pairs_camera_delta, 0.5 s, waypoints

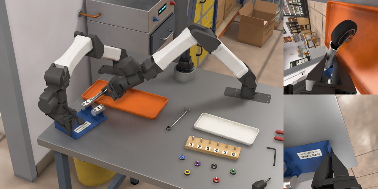R -275 152 1831, 0 82 57, -64 44 -63, 3. L -158 -14 2014, -84 40 36, 49 84 22, 21. Camera 1190, -1 -82 -57

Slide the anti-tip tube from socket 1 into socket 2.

R: rotation rx=+0.0 ry=-0.2 rz=-0.1 grip=-3 | L: position x=-4 y=+1 z=+0 rotation rx=-0.4 ry=+0.1 rz=+1.0 grip=-10
